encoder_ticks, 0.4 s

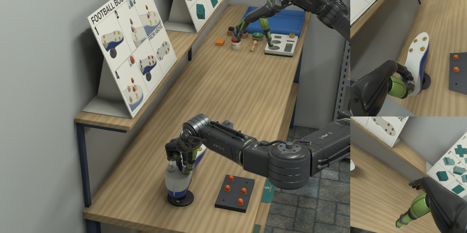R joints 101 52 -65 112 -103 100 -124, 468 -213 361, 0 0 -100, 100 0 0, 96, tips 15 -12 123, 21 106 124, 4 106 125, -13 107 122, -28 104 102. L joints 95 67 -101 96 102 -48 -18, 515 301 142, 0 1 -100, -74 67 1, 8, tips 17 -35 124, 23 -58 124, 7 -59 124, -10 -41 57, -22 -42 51. Torso joints 405. Base. Camera 21 1531 1074, 34 -80 -49, -92 -39 0
3202,2634,1307,3319,876,3181,633,96,15,-12,123,21,106,124,4,106,125,-13,107,122,-28,104,102,3133,2808,893,3141,3204,1504,1847,8,17,-35,124,23,-58,124,7,-59,124,-10,-41,57,-22,-42,51,405,0,0,2048

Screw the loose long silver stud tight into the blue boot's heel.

3201,2635,1305,3320,875,3179,634,96,15,-12,123,21,106,124,4,106,125,-13,107,122,-28,104,102,3007,2688,1071,2882,3432,1197,1235,0,16,-47,120,23,-53,123,6,-54,122,-10,-42,57,-21,-41,51,406,0,0,2048
